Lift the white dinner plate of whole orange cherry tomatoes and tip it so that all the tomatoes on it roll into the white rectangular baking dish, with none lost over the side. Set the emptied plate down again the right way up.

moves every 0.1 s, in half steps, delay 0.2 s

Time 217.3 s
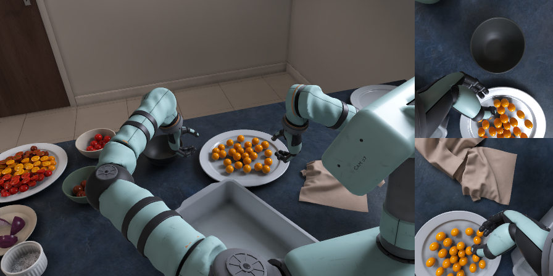C535 R542648457447558562536581454029t513519604i518561605m503560605e616639426 L480653463567551553540414532029t513481604i518440606m504440605e448612374

R549526607510462506500 L499528497
R538548582507470504500 L500526496
R527564557505480503500 L502522497
R516552528 L502514497
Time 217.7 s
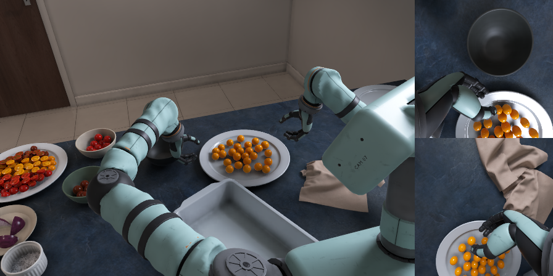C535 R551653481428553544544585470029t513519604i518561605m503560605e615648423 L480660463567551553540414532029t513481604i518440606m504440605e447615373

R506532506 L501506498
hold
R500502496
hold
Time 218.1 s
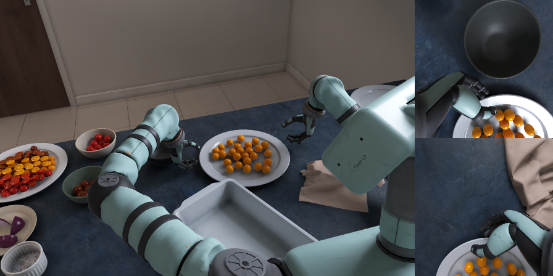C535 R554663487425552540545586475029t513519604i518561605m503560605e615652422 L480663463567551553540414532029t513481604i518440606m504440605e447617374

hold
R501502498501500498500 L504502498
R500508500 L504508498501500503500
R498514499 L504514500
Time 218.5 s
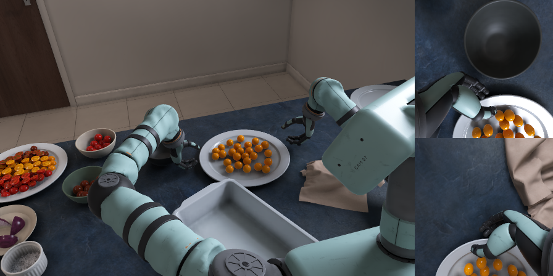C535 R554663487425552541545586475029t513519604i518561605m503560605e615652422 L480663463567551553540414532029t513481604i518440606m504440605e447617374

R495518497502500501500 L506516501
R488512493 L513512501
R482504487 L521508500
R480500486 L522502501
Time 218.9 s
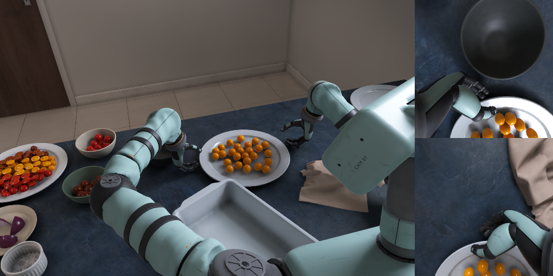C535 R552667487425552541545586476029t513519604i518561605m503560605e614654421 L481667464567552554541415532029t513481604i518440606m504440605e448619375

R480498486 L522498501
R483498490 L521498500
R484498491e480502498 L520498502
R484498491 L521498503
